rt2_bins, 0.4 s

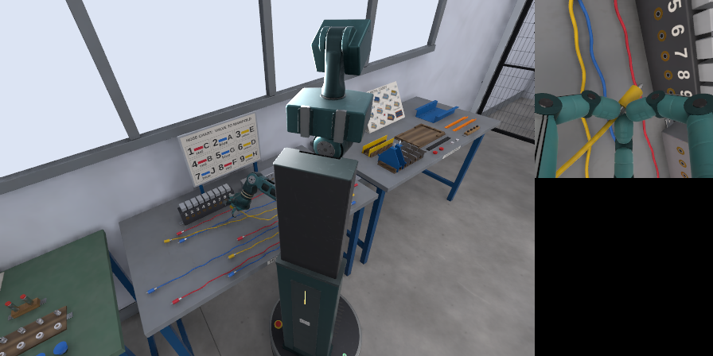R 111 489 81, 13 62 -77, 93 20 32, 7, tips 0 -13 136, 10 6 134, -9 5 137. Base. Camera -661 -160 1030, 69 39 -62, 43 -90 -8

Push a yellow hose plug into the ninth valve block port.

0 155 137 121 132 127 71 255 128 128 128 128 128 128 128 128 128 128 128 128
